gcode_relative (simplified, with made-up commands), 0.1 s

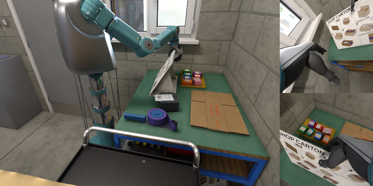R 578 -96 1063, -10 61 -79, 69 -53 -50, 40, tips 15 20 124, 21 74 125, 4 75 125. L 359 198 1105, 0 0 -100, -100 0 0, 96, tips 15 12 123, 21 -106 124, 4 -106 125. Base. Camera -91 -1067 1409, 32 81 -49, 92 -39 -3

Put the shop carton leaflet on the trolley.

T1 G91 G1 X0.0 Y0.0 Z0.0 A0.0 B0.0 C0.0 S34.6
T1 M100 (thumb) 0.3 4.5 0.1
T1 M100 (index) 0.0 -4.2 0.0
T1 M100 (middle) 0.0 -3.4 0.0
